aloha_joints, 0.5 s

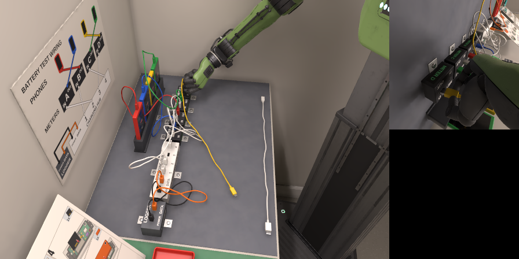R joints -28 42 44 43 -39, 230 -590 54, 62 -62 -47, 61 77 -21, 4, tips 17 32 108, 18 58 109, 7 45 63, -10 43 56. Torso joints 925. Base. Camera 692 256 824, -36 -59 -73, -85 52 0
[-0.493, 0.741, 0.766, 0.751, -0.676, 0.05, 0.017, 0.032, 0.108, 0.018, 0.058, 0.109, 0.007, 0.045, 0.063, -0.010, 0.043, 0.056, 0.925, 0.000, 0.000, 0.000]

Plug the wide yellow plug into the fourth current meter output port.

[-0.477, 0.731, 0.740, 0.765, -0.686, 0.00, 0.018, 0.038, 0.104, 0.020, 0.049, 0.105, 0.006, 0.045, 0.063, -0.010, 0.043, 0.056, 0.925, 0.000, 0.000, 0.000]
